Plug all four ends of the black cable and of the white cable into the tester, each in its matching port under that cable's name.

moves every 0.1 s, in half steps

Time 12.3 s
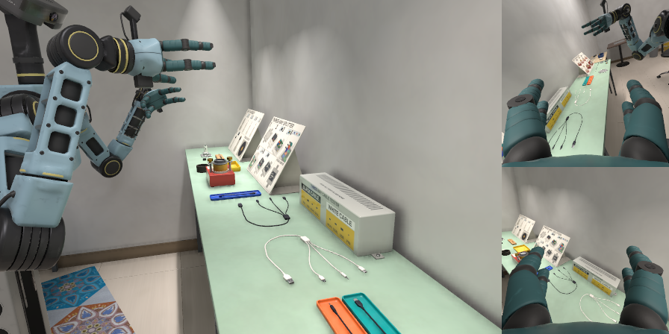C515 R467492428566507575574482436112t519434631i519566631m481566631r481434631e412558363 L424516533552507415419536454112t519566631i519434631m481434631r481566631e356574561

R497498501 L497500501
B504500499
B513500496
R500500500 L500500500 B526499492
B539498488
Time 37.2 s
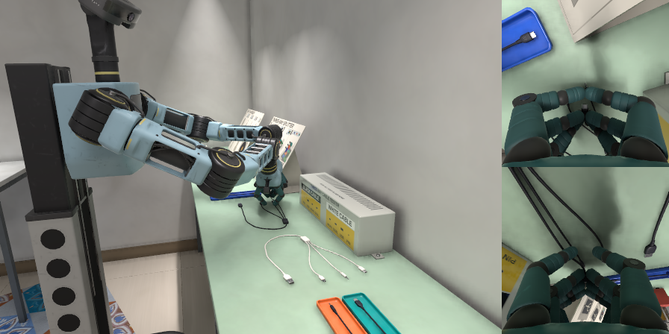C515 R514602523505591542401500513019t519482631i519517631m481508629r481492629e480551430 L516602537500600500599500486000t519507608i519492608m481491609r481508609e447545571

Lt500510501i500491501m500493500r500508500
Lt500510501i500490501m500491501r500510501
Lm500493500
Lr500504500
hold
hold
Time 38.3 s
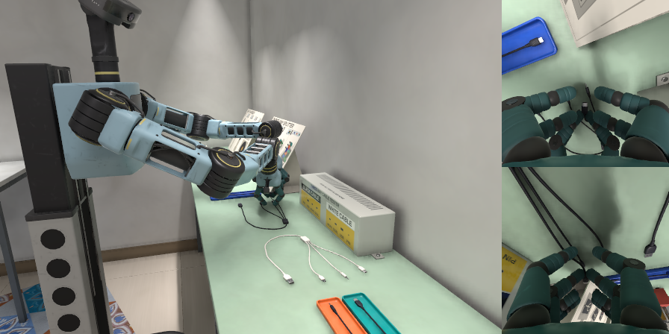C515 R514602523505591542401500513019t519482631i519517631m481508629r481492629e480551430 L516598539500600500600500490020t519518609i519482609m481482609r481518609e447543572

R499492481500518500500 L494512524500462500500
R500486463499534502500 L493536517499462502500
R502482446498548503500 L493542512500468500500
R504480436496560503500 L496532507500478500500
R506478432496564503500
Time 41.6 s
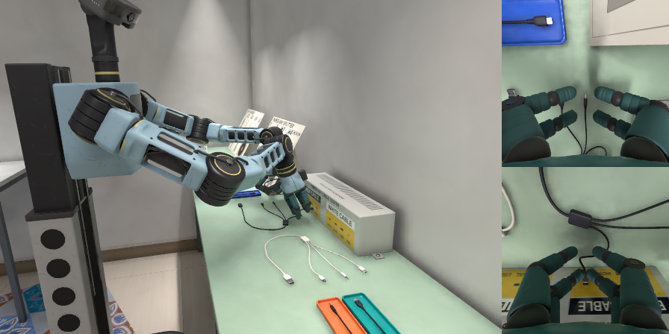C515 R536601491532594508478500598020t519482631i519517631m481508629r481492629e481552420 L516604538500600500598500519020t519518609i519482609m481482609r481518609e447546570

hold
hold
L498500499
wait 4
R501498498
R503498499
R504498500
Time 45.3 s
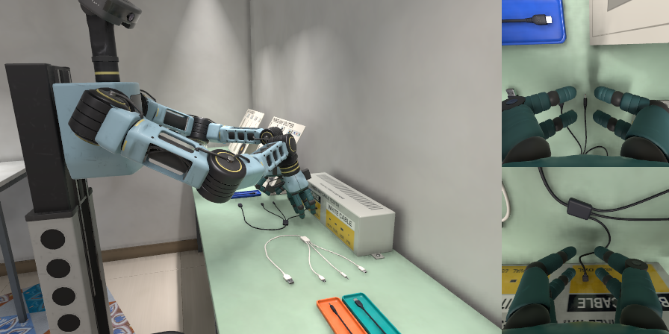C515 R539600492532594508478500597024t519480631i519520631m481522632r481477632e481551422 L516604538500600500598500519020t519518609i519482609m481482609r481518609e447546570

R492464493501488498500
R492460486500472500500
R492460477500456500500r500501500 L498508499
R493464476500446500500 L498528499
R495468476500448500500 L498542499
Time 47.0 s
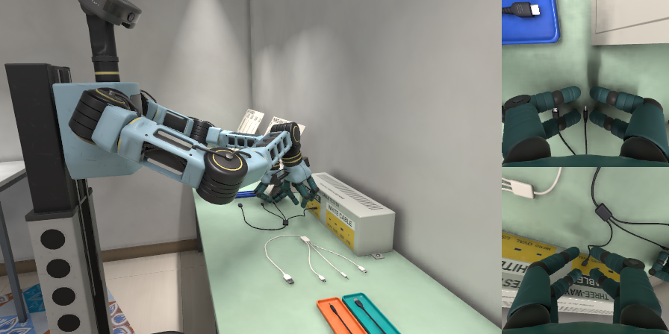C515 R538590487527594520441500581013t519485630i519514629m481513629r481487629e483548411 L516611538500600500598500519008t519512609i519487609m481487609r481513609e446548568

Ri500504502m500505502r500495502 Lt500495500i500505500m500505500r500495500
Lt500495500i500505500m500505500r500495500
Lt500496500i500505500m500505500r500495500
R493500505500494500500 Lt500499499i500501499m500501499r500499499
R485502515503482499500 L498496499t500498498i500503497m500502498r500498498
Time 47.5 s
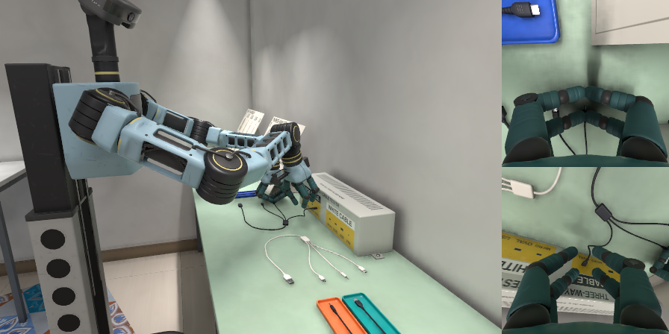C515 R537590487527594520441500581019t519482631i519517631m481518631r481483631e483548411 L516611538500600500598500519000t519506610i519493610m481493609r481506609e446548568

R474506531503464499500 Li500503497r500498498
R461510545505446498500 L498492499i500503498m500502499
R455512557506434497500 L497482498500504500500t500498499
R451514564506428497500 L496462495500508500500
R451514567506428497500 L495450493500512500500
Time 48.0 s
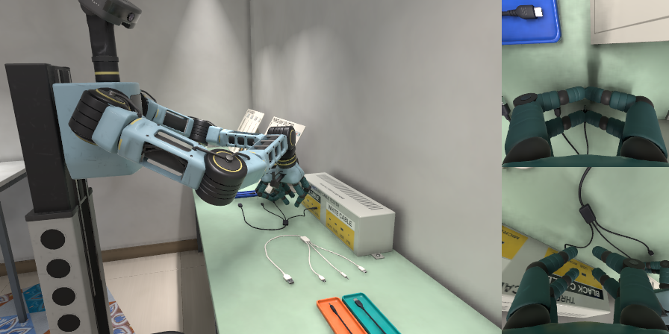C515 R531592496519593531417499555020t519482631i519517631m481518631r481482631e482549413 L516609537500600500598500517000t519505609i519493609m481493609r481507609e446548569

R451514567508426498500 L495454493500514500500
R450514569508426498500 L494468494500512500500t500499499
R452514570508426498500 L495482497i500502499
R456516572506432497500 L497492498500504500500
R461522570506444497500
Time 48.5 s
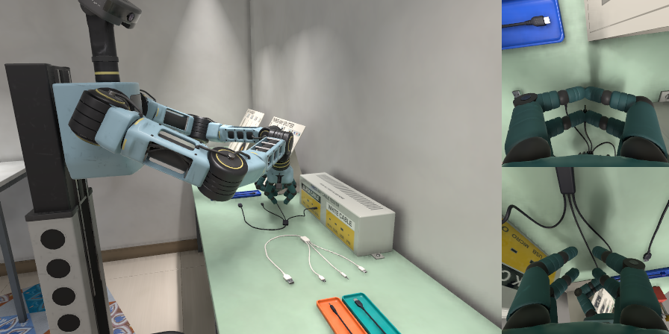C515 R521595511502592540400499508020t519482631i519517631m481518631r481482631e482549422 L515603536500600500599500511000t519506609i519493609m481493609r481507609e447546570

R471528564504460497500
R480532553504478497500
R489526537 Lt500499499
R493516521
hold
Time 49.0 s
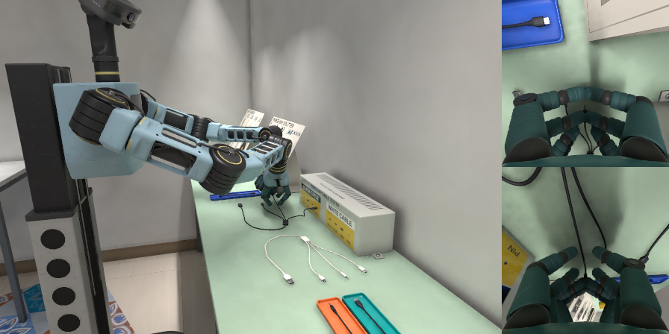C515 R517601521495591542401500490020t519482631i519517631m481518631r481482631e481550431 L515603537500600500599500510000t519506609i519493609m481493609r481507609e447545570

hold
R498500499500500500500
hold
hold
Li500501499
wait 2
R498500503
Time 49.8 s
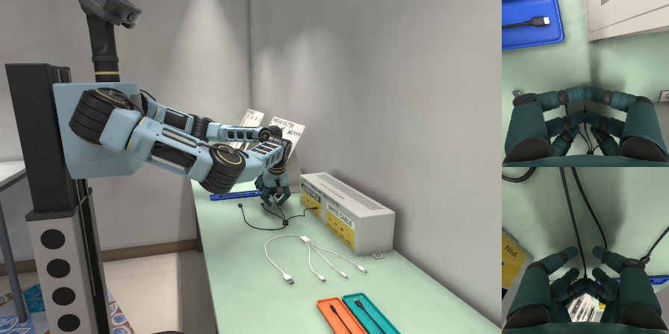C515 R517601521495591542401500490020t519482631i519517631m481518631r481482631e481550432 L515603536500600500599500510000t519506609i519493609m481493609r481507609e447546570

R498500508
R497500510
R498500508
hold
hold
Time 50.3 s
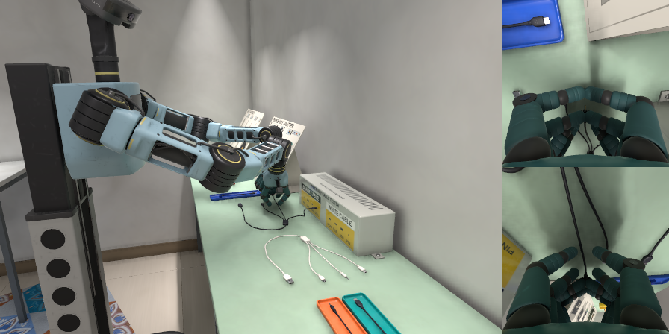C515 R517602523495591542401500490020t519482631i519517631m481518631r481482631e480549434 L515603536500600500599500510000t519506609i519493609m481493609r481507609e447546570

hold
hold
Rm500486496r500514496
Rm500485495r500515495
Rm500486495r500514495
Rm500487494r500513494
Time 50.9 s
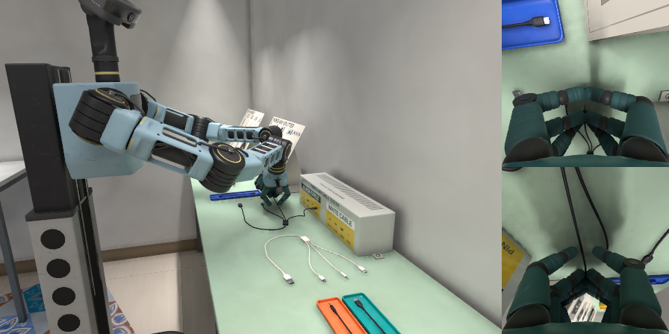C515 R517602523495591542401500490020t519482631i519517631m481508629r481492629e480549434 L515603536500600500599500510000t519506609i519493609m481493609r481507609e447545570

Rm500486493r500514493
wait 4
Lt500501499i500500499m500501499r500499499
Lt500506500i500495500m500496500r500504500
Lt500511500i500490500m500491500r500510500
Lt500511501i500489501m500489501r500511501
hold
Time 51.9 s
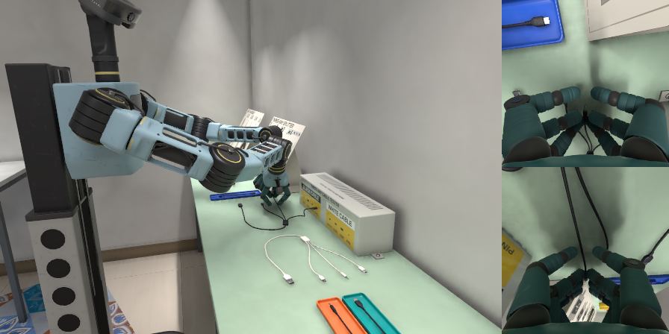C515 R517602523495591542401500490020t519482631i519517631m481508629r481492628e480549434 L515603536500600500599500510011t519514609i519487609m481488609r481512609e447546570

Li500496500
Li500499500
Li500501500
L497490501i500501500
L497478505
L487466511
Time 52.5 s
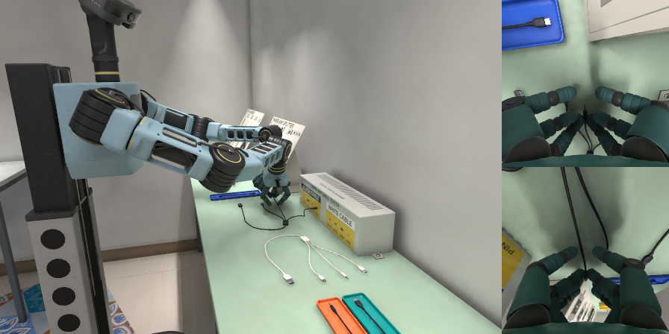C515 R517602523495591542401500490020t519482631i519517631m481508629r481492628e480549434 L515602537500600500599500510021t519519609i519482609m481482610r481518609e446545571

L469464515t500499500
R497496496500506500500 L454480513
R494494490500518500500 L443510507500502500500
R493488484500534500500 L446532502
R489484478500550500500 L457538499
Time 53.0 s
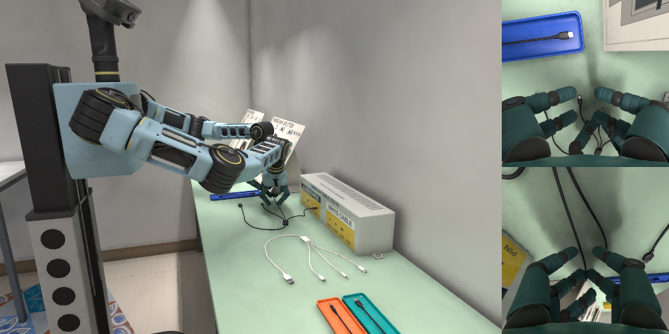C515 R517601523498591542400500495020t519482631i519517631m481508629r481492628e480550432 L509599539501600500600499510020t519518609i519482609m481482610r481518609e441545577

R488480477499562502500 L471528498
R488480477499568502500 L485516498
R488478480499570502500
R488478484497570501500
R493480484497570501500 L498498499
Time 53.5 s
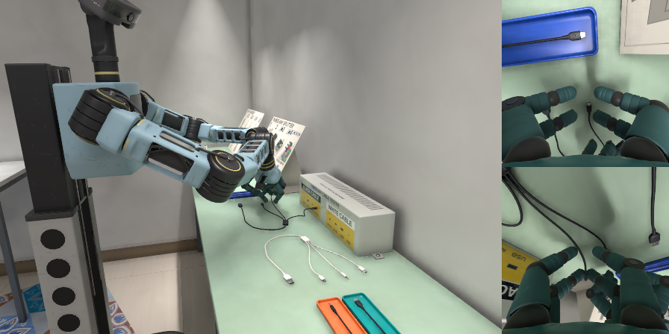C515 R515597518517591538409500542020t519482631i519518631m481508629r481492628e480552425 L504604539500600500600500509020t519518609i519482609m481482610r481518609e438547579

R499484490499570502500
R509492491499570502500
R522500494499570502500
R530506496497570501500
R535508499497570501500
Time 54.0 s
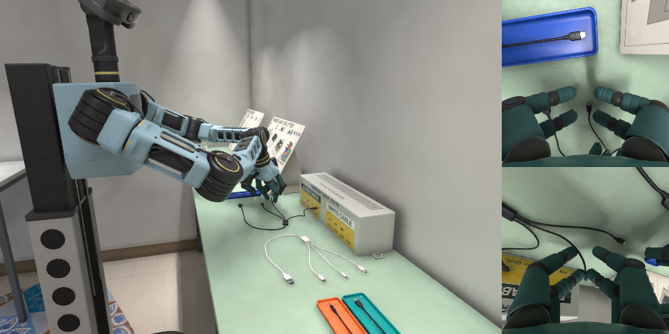C515 R518596516531592525439499579020t519482631i519518631m481508629r481492628e479553430 L504604539500600500600500509020t519518609i519482609m481482610r481518609e438547579

R537508500498568499500
R537508503498564499500
R537514503498550499500
R538520505500532500500
R532520504
